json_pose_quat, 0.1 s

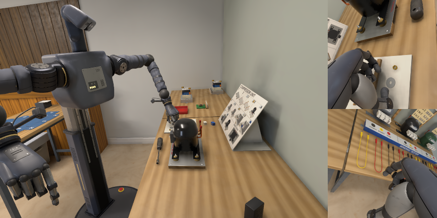R 431 -480 232, 0 0 -100, 100 0 0, 55, tips 15 -1 124, 15 94 125, 6 43 74, -10 40 66, -21 39 59. L 340 377 34, 0 0 -100, -82 57 0, 20, tips 16 -22 106, 17 -71 108, 6 -44 74, -10 -40 66, -21 -39 60. Base. Camera 873 -627 538, -48 82 -32, 88 48 -8
{"right": {"position": [0.431, -0.480, 0.232], "rotation": [0.000, -0.709, -0.706, -0.002], "gripper": 0.055, "thumb": [0.015, -0.001, 0.124], "index": [0.015, 0.094, 0.125], "middle": [0.006, 0.043, 0.074], "ring": [-0.010, 0.040, 0.066], "little": [-0.021, 0.039, 0.059]}, "left": {"position": [0.340, 0.377, 0.034], "rotation": [0.000, 0.466, -0.885, 0.002], "gripper": 0.020, "thumb": [0.016, -0.022, 0.106], "index": [0.017, -0.071, 0.108], "middle": [0.006, -0.044, 0.074], "ring": [-0.010, -0.040, 0.066], "little": [-0.021, -0.039, 0.060]}, "base": [0.000, 0.000, 0.000]}

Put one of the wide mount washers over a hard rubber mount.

{"right": {"index": [0.014, 0.095, 0.125], "middle": [0.006, 0.044, 0.074]}, "left": {"position": [0.340, 0.376, 0.022]}}
